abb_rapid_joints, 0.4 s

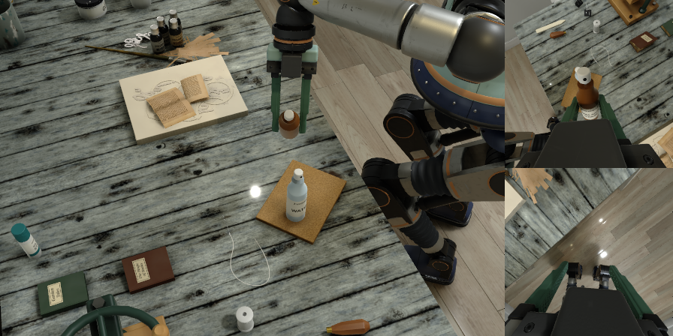R joints 115 2 -94 68 -65 97 -113, 446 29 924, 0 0 -100, 0 -100 0, 80. L joints 10 124 -4 106 103 -100 120, 292 526 938, -15 38 -91, 94 34 -1, 35. Torso joints 160. Camera 59 1125 1633, 28 -55 -79, -90 -43 -2
T_ROB_R: MoveAbsJ [115.2,2.0,-94.0,68.0,-65.4,96.6,-113.4], vmax, fine, tool0;
T_ROB_R: g_MoveTo 80.0;
T_ROB_L: MoveAbsJ [9.6,123.6,-4.2,106.4,103.0,-99.8,119.7], vmax, fine, tool0;
T_ROB_L: g_MoveTo 34.9;
Set_torso [160.3];

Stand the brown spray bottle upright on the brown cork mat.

T_ROB_R: MoveAbsJ [115.2,2.0,-94.0,68.1,-65.4,96.6,-113.4], vmax, fine, tool0;
T_ROB_L: MoveAbsJ [4.0,128.7,-6.7,121.7,93.9,-99.2,134.0], vmax, fine, tool0;
T_ROB_L: g_MoveTo 30.0;
